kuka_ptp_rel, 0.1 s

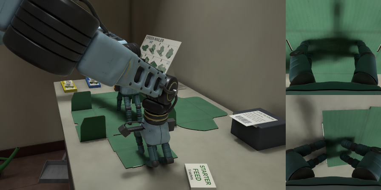R joints 55 59 -88 95 77 -58 -55, 424 -266 -3, 0 17 -98, -1 98 17, 30, tips 19 -23 109, 19 23 109, -19 23 109, -19 -24 109. L joints 62 14 -92 76 -115 75 -23, 452 17 14, 0 0 -100, 1 -100 0, 112, tips 19 66 131, 19 -68 131, -19 -68 131, -19 67 131. Torso joints 745. Base. Camera 193 -816 391, 33 88 -33, 94 -35 1

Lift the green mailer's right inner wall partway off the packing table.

R: PTP_REL {A1 0.31, A2 -0.01, A3 0.18, A4 0.71, A5 -0.17, A6 -0.61, A7 0.72}
R: GRIP(30.0)
L: PTP_REL {A1 0.00, A2 0.03, A3 0.02, A4 -0.04, A5 0.04, A6 -0.02, A7 -0.08}
SET_base({forward 0.0, left -0.1, turn_left -0.05})
